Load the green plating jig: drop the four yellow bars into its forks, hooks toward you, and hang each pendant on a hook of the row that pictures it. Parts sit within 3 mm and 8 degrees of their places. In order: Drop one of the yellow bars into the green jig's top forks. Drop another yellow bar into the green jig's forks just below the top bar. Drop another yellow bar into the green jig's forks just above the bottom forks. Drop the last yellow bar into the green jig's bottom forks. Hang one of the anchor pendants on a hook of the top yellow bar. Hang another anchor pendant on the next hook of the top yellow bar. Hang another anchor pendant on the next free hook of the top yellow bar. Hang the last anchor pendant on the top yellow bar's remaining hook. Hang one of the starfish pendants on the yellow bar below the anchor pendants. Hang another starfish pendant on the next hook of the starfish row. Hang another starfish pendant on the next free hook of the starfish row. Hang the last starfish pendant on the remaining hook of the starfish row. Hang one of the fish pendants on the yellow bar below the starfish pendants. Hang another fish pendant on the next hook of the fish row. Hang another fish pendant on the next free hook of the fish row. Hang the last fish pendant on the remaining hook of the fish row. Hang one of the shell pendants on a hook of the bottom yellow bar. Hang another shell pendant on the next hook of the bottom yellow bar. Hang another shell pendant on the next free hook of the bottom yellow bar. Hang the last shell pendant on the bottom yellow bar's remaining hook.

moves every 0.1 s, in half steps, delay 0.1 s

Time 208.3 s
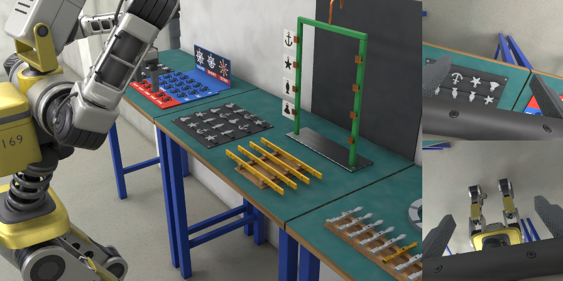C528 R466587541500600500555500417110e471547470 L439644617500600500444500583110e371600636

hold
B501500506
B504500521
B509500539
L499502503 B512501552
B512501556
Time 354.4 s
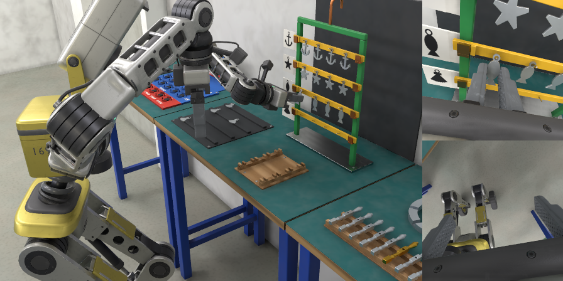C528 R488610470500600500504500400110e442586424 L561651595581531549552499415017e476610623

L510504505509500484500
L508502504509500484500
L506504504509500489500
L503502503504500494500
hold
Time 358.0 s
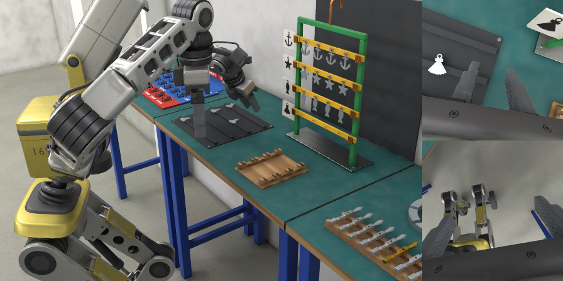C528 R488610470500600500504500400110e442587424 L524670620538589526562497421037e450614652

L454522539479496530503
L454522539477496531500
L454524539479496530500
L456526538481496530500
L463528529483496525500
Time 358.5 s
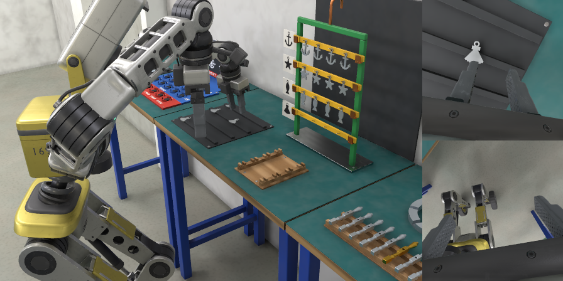C528 R488610470500600500504500400110e442587424 L511677632508599506565499424040e440619658

L477530518489498517500
L487524511494500508503
L496512506
hold
hold
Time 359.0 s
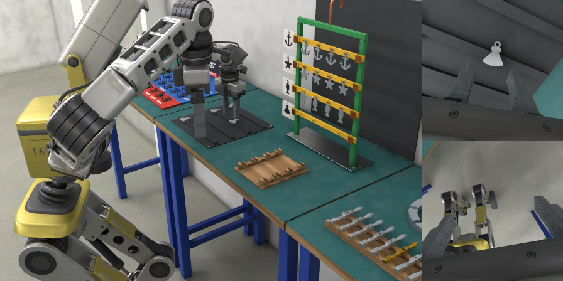C528 R488610470500600500504500400110e442587424 L507682635500600500566500425043e439621659

hold
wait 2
L500512500
L500524500
L501528502
L501524502501498502500
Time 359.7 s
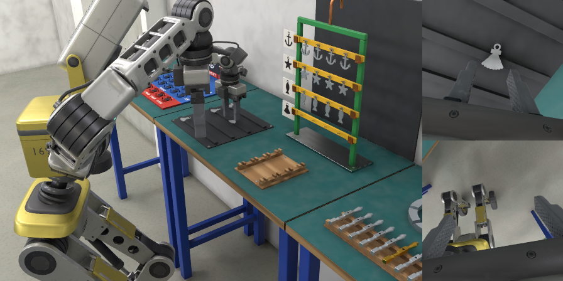C528 R488610470500600500504500400110e442587424 L507685635500600500566500425043e440622659

L502520499
L499516498500500500500
L500510500
hold
L500502500
L500502500500500500484
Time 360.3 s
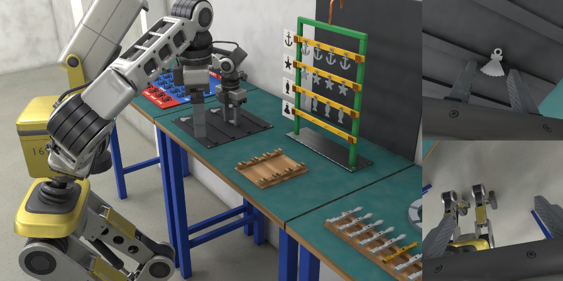C528 R488610470500600500504500400110e442586424 L508689635500600500566500425043e440623659

hold
hold
hold
L500498500500500500495e500494500
L502480499e501484497
L508458493501500497500e501484497
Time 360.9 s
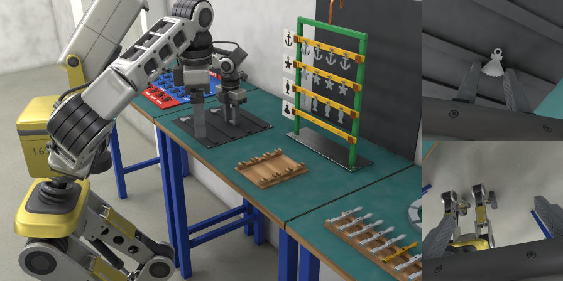C528 R488610470500600500504500400110e442586424 L507689635500600500566500425032e440623659

L526450470509502489500e516482490
L545456447514504480500
L560472429519504475500
L567486422520504472500
L570492419522504471500
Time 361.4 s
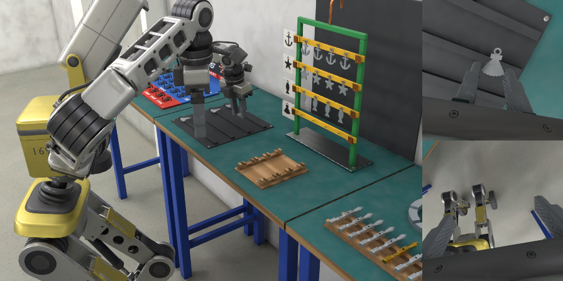C528 R488610470500600500504500400110e442586424 L516679625513599509565499424032e447617655

L570492419521504470500
L569492417521506470500e569478436
L570492419521506470500e569480428
L570490419521504470500e565484423
L567490418519504470500
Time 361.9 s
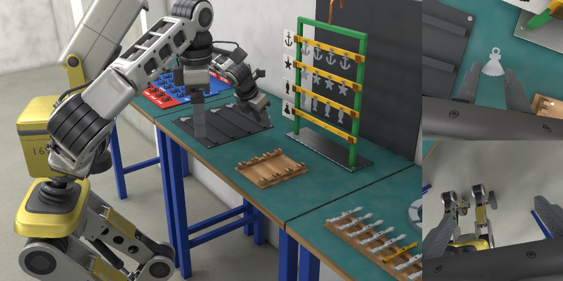C528 R488610470500600500504500400110e442586424 L535676603539588527561498421032e465612639

L567488418521506470500
L567488418522506471500
L567488418522504471500
L567488418521504470500
L567488418521506470500
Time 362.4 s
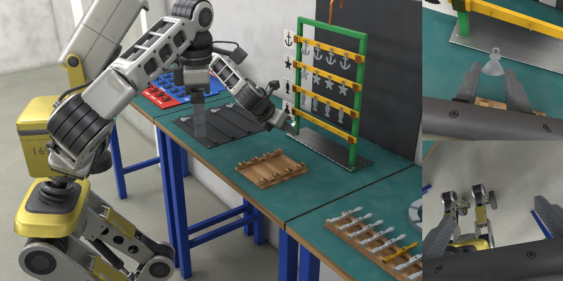C528 R488610470500600500504500400110e442586424 L553673581561567541557498418032e481613614

L567488418521506470500
L567490422520504472500e513532390
L564492432519504475500
L553496457514504480500
L540502480509502489500
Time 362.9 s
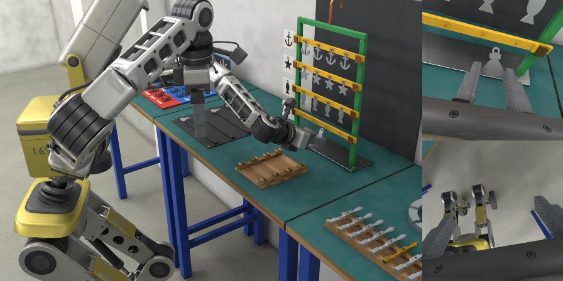C528 R488610470500600500504500400110e442586424 L571671559578540548553499415032e486621585

L522504497
L507502502
hold
L501500504500500500500
hold
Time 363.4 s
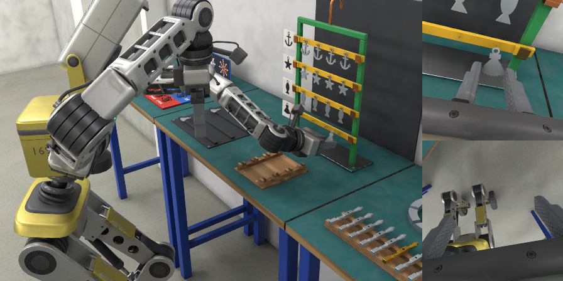C528 R488610470500600500504500400110e442586424 L576671557580535549552500415032e486626579

L503502503504502501500
L506504504509502501500
L506504504509502501500e501516502
L506502504509502501500
L509504508509502501500
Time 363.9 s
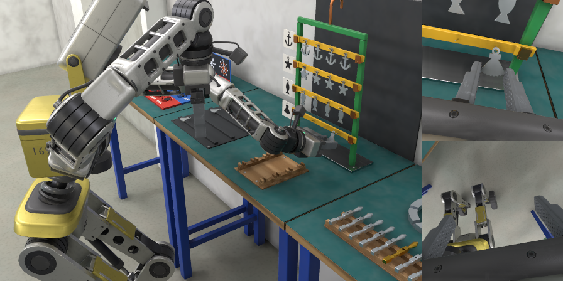C528 R488610470500600500504500400110e442586424 L577672557581533549551504414032e486628579

L510506505508502499500e501516497
L511506507e498516501
L511506509502500499500e499512498
L513506508505500496500e496516495
L513506506508500491500e496524493
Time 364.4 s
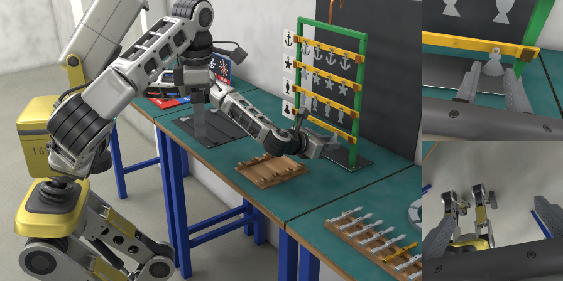C528 R488610470500600500504500400110e442587424 L580673560581530550550509414032e486633578

L513506506508500485500e496534493
L510506505509500482500
L508506506510500486500
L508502504507500489500
hold
